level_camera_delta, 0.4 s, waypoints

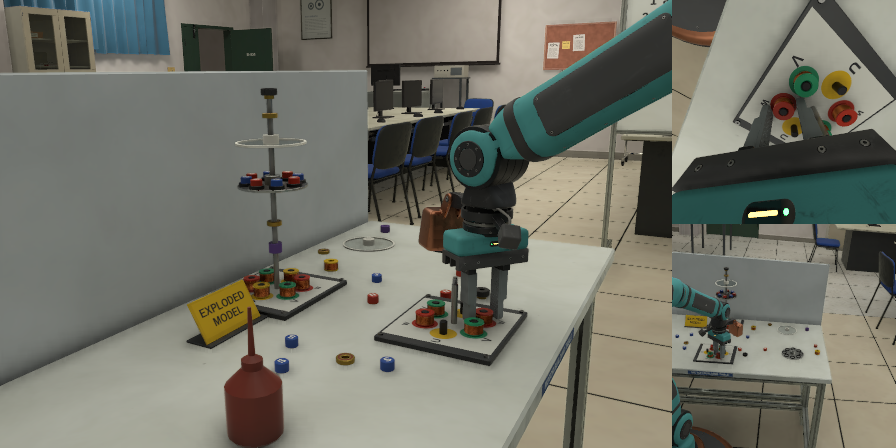R 205 333 835, 0 100 0, -94 0 -34, 34. Camera 358, 0 23 97, 100 2 0

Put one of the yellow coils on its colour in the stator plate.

R501493501500500500500
